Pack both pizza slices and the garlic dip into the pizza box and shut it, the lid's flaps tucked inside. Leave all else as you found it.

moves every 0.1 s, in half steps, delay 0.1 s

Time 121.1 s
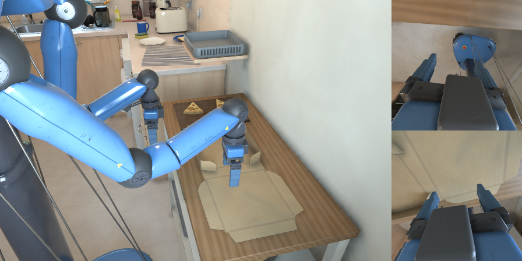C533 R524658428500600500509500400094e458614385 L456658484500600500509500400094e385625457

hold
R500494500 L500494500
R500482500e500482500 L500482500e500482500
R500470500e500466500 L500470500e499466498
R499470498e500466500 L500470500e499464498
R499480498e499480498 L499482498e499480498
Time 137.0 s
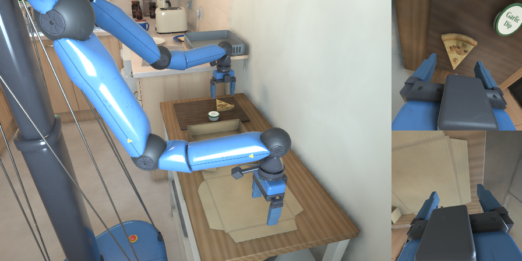C533 R544662393500600500522500403094e466615401 L530662578500600500407500463094e460599539

hold
hold
L497516500
L497530500
L497542500
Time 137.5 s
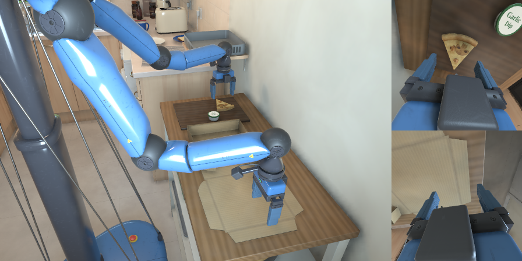C533 R544662393500600500522500403094e466615401 L530664577500600500407500463094e460599539

L499544498
L497542500
L497532500
L500518500500498500500
L500504500
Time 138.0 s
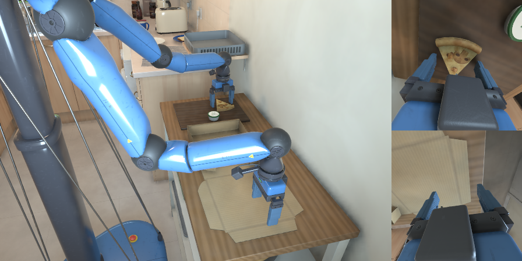C533 R544662393500600500522500403094e466615401 L529675577500600500407500463094e462597540

hold
L499498498500500500460
L500498500500500500460
L500500500500500500460
L500500500500500500460
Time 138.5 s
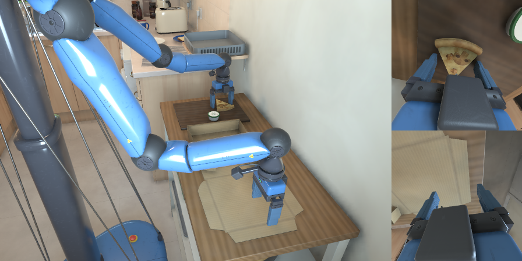C533 R544662393500600500522500403094e466615401 L529675577500600500407500462077e462597540

L500500500500500500464
hold
hold
hold
hold
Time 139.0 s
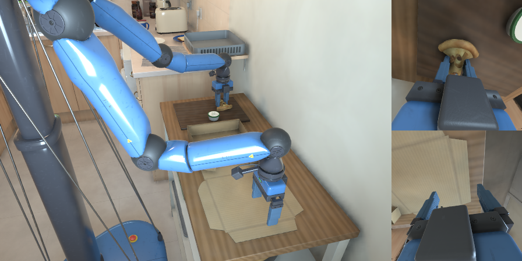C533 R544662393500600500522500403094e466615401 L529675577500600500407500462034e462597540

hold
hold
L499474498
L498446494
L493428474
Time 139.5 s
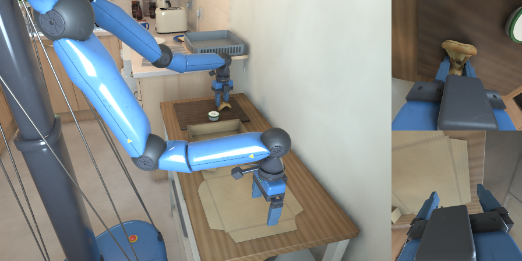C533 R545662393500600500522500403094e466615401 L530671577500600500408500462034e460599539

L486426448
L481446424
L476470406
L474488398
L474498395
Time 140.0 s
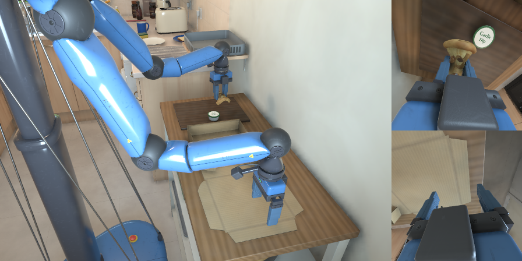C533 R544662393500600500522500403094e466615401 L525657559500600501407500462034e450609527

L473502396
L473500396
L474500398
L474500398
L474500398
